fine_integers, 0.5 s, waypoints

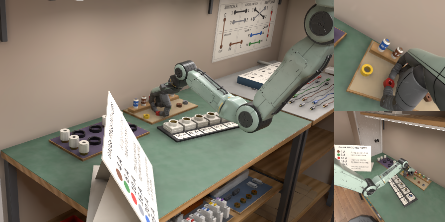R 711 -170 10, 0 0 -100, 92 -39 0, 9, tips 23 36 129, 24 75 130, 8 52 80, -13 49 72. Base. Camera -130 1282 723, 45 -81 -38, -86 -51 8
71085,-16995,1044,26196,17299,-49,903,2264,3552,12852,2404,7486,13038,824,5245,8048,-1338,4927,7179,0,0,0

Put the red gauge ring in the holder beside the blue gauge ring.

70322,-17311,4041,26195,17299,-48,0,2283,3874,12634,2502,6875,12792,824,5294,7648,-1338,5051,6829,2,0,-2
